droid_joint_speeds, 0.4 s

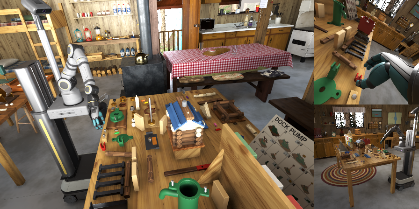R joints 8 27 -46 117 -18 12 80, 331 -390 955, 27 -6 -96, -23 -97 0, 42, tips 12 12 105, 18 66 105, 4 67 105. Torso joints 578. Base. Camera 577 -1263 1545, 9 87 -49, 99 -13 -6

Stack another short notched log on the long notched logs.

[0.54, 0.51, 0.45, -0.63, 0.20, 0.05, -0.11, 0.47, 0.000, 0.000, 0.000, 0.000, 0.000, 0.000, 0.000, 0.000, 0.000, 0.000, 0.000, 0.001, 0.000]
